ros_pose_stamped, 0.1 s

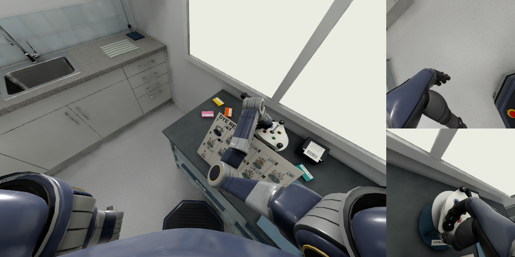R 536 -324 981, -1 0 -100, 31 -95 -1, 25, tips 15 27 124, 24 67 125, 6 67 125, -10 42 56, -22 41 51. L 29 468 594, -38 -44 -81, -38 -72 57, 96, tips 15 12 123, 21 -106 124, 4 -106 125, -13 -107 122, -28 -104 102. Base. Camera 104 5 1571, 57 2 -82, 4 -100 0
right_pose: {position: {x: 0.5356, y: -0.3241, z: 0.9812}, orientation: {x: -0.988, y: -0.157, z: 0.002, w: 0.002}}
right_gripper: {position: 0.0254}
right_thumb: {thumb_x: 0.0152, thumb_y: 0.0265, thumb_z: 0.1238}
right_index: {index_x: 0.0241, index_y: 0.0670, index_z: 0.1254}
right_middle: {middle_x: 0.0058, middle_y: 0.0669, middle_z: 0.1248}
right_ring: {ring_x: -0.0104, ring_y: 0.0425, ring_z: 0.0562}
right_little: {little_x: -0.0219, little_y: 0.0415, little_z: 0.0513}
left_pose: {position: {x: 0.0287, y: 0.4678, z: 0.5937}, orientation: {x: 0.919, y: -0.248, z: -0.134, w: 0.276}}
left_gripper: {position: 0.0960}
left_thumb: {thumb_x: 0.0151, thumb_y: 0.0120, thumb_z: 0.1231}
left_index: {index_x: 0.0211, index_y: -0.1057, index_z: 0.1242}
left_middle: {middle_x: 0.0040, middle_y: -0.1062, middle_z: 0.1253}
left_ring: {ring_x: -0.0125, ring_y: -0.1069, ring_z: 0.1215}
left_little: {little_x: -0.0281, little_y: -0.1044, little_z: 0.1022}
base: {forward: 0.0000, left: 0.0000, turn_left: 0.000}

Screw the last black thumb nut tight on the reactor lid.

right_pose: {position: {x: 0.5356, y: -0.3253, z: 0.9806}, orientation: {x: -0.927, y: -0.375, z: -0.001, w: 0.001}}
right_gripper: {position: 0.0255}
right_thumb: {thumb_x: 0.0152, thumb_y: 0.0263, thumb_z: 0.1239}
right_index: {index_x: 0.0241, index_y: 0.0668, index_z: 0.1254}
right_ring: {ring_x: -0.0102, ring_y: 0.0423, ring_z: 0.0562}
right_little: {little_x: -0.0212, little_y: 0.0407, little_z: 0.0519}
left_pose: {position: {x: 0.0290, y: 0.4677, z: 0.5939}, orientation: {x: 0.919, y: -0.248, z: -0.134, w: 0.276}}
base: {forward: -0.0001, left: 0.0001, turn_left: 0.000}
